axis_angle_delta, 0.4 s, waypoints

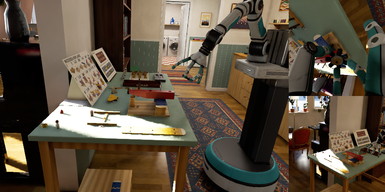R 650 378 189, 48 -1 -88, -2 100 -2, 49, tips 0 -31 146, 89 -29 145, 20 27 146, -19 27 146, -90 -29 145. Base. Camera 911 1486 455, -2 -94 -34, -100 0 4

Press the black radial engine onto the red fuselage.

position: 0.0 1.7 0.0; rotation: -0.53 -0.49 0.69 33.1; gripper: 3.4; thumb: 0.0 1.2 -0.5; middle: -0.8 -0.9 -0.4; ring: 0.8 -0.9 -0.4; little: -0.1 0.0 0.0
base: 0.0 0.0 0.0
